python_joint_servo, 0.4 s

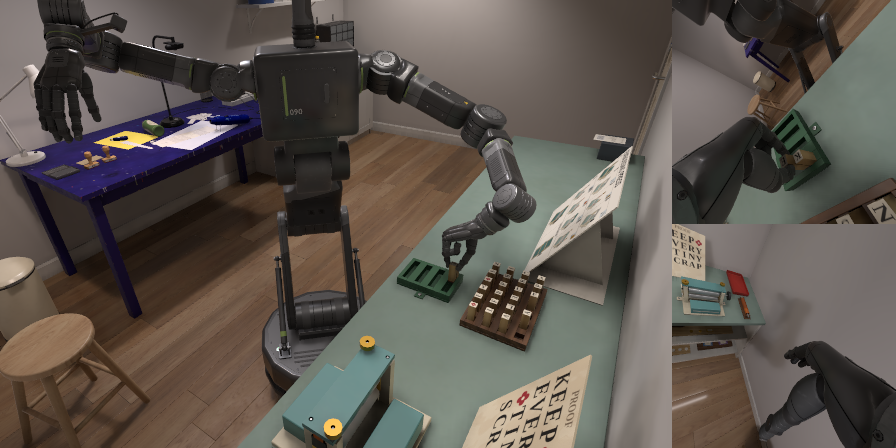R joints 10 107 15 101 102 -74 15, 395 -463 480, 0 0 -100, 100 0 0, 96, tips 15 -12 123, 21 106 124, 4 106 125, -13 107 122, -28 104 102. L joints 56 50 -68 65 111 -87 -130, 443 316 72, 17 -16 -97, 67 74 0, 4, tips 15 -34 124, 16 -59 126, 6 -45 62, -10 -42 56, -22 -42 51. Torso joints 382. Base. Camera 1251 -74 722, -85 10 -52, 13 99 -3
right.servo_j([0.168, 1.861, 0.261, 1.760, 1.788, -1.295, 0.265])
right.gripper.move(0.096)
right.move_thumb(0.015, -0.012, 0.123)
right.move_index(0.021, 0.106, 0.124)
right.move_middle(0.004, 0.106, 0.125)
right.move_ring(-0.013, 0.107, 0.122)
right.move_little(-0.028, 0.104, 0.102)
left.servo_j([0.977, 0.870, -1.193, 1.128, 1.940, -1.514, -2.262])
left.gripper.move(0.004)
left.move_thumb(0.015, -0.034, 0.124)
left.move_index(0.016, -0.059, 0.126)
left.move_middle(0.006, -0.045, 0.062)
left.move_ring(-0.010, -0.042, 0.056)
left.move_little(-0.022, -0.042, 0.051)
torso.move(0.382)
base.move(0.000, 0.000, 0.000)

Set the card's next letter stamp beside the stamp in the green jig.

left.servo_j([0.960, 0.860, -1.193, 1.108, 1.934, -1.502, -2.281])
left.gripper.move(0.000)
left.move_thumb(0.016, -0.045, 0.121)
left.move_index(0.018, -0.047, 0.122)
left.move_little(-0.021, -0.041, 0.051)
